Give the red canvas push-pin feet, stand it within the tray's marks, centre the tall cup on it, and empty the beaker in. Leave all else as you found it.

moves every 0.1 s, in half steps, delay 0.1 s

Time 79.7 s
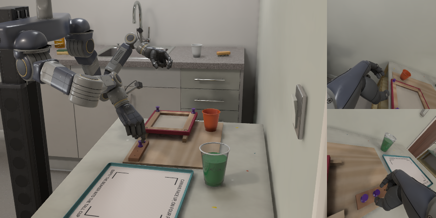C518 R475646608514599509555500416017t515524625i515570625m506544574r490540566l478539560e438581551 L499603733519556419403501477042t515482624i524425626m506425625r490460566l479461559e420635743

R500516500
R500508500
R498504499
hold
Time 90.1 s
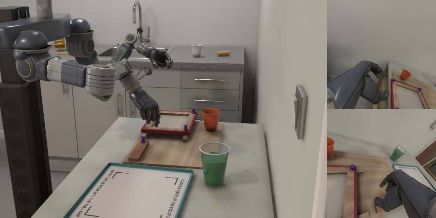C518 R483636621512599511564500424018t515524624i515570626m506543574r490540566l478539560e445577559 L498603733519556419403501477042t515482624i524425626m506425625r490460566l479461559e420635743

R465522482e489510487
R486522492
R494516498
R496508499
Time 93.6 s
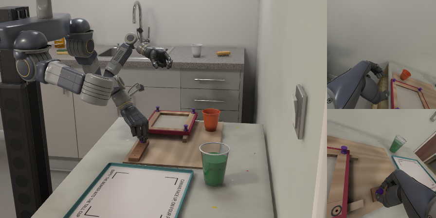C518 R478650618512599509563500423001t515534624i516556626m506544572r490540564l479539558e445583560 L499603733519556419403500477042t515482624i524425626m506425625r490460566l479461559e420635743

R498488499i502487496m500500497r500500497
R498478499m500500497l500500498
R498466501m500500497r500500497l500500498
R499454504
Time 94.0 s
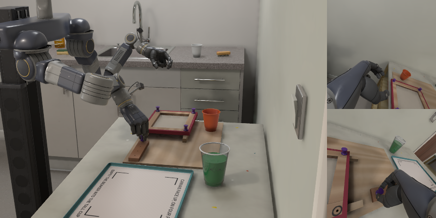C518 R477648618512599509563500423001t515534624i516556626m506544569r490540561l479539555e445582560 L499603733519556419403501477042t515482624i524425626m506425625r490460566l479461559e420635743

R498448508m500500497r500501497l500501498e507476506
R496450515500494500500e509470506
R496460524500488500500
R496476532500480500500m500501497r500501499l500501498
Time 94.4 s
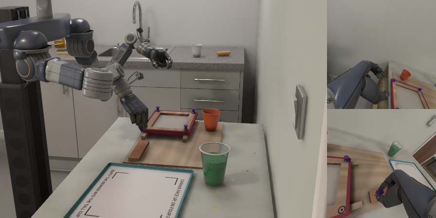C518 R477636621511599509566499425001t515534624i516556626m506544565r490541558l479540553e447576561 L498603733519556419403501477042t515482624i524425626m506425625r490460566l479461559e420635743

R495490542500474500500
R494498546500472500500
R494504544500474500500r499501499l500501499
R495514540501482498500e514500525
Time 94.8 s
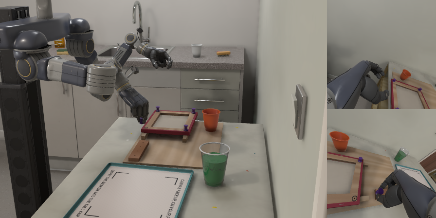C518 R476634631509599511579500438001t515534624i516556626m506545563r490542557l478541551e449576565 L499603733519556419403501477042t515482624i524425626m506425625r490460566l479461559e420635743

R495522534502490499500
R495522528
R496520522
R497514512500500500500
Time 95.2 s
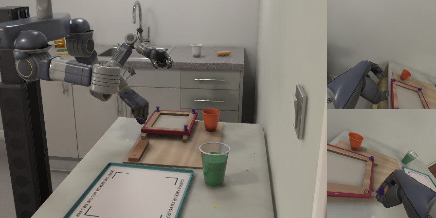C518 R476638638509599512583500444001t515534624i516556626m506545563r490542556l478542551e451577570 L499603733519556419403501477042t515482624i524425626m506425625r490460566l479461559e420635743

R497506505
hold
hold
hold
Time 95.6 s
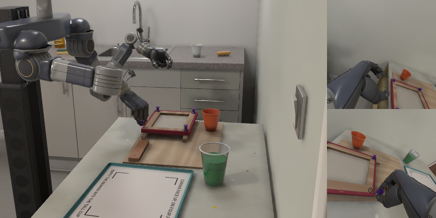C518 R476640640509599512583500444001t515534624i516556626m506545563r490542556l478542551e452579572 L498603733519556419403501477042t515482624i524425626m506425625r490460566l479461559e420635743

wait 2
R507500506
R514502516
R517506521
R518508519
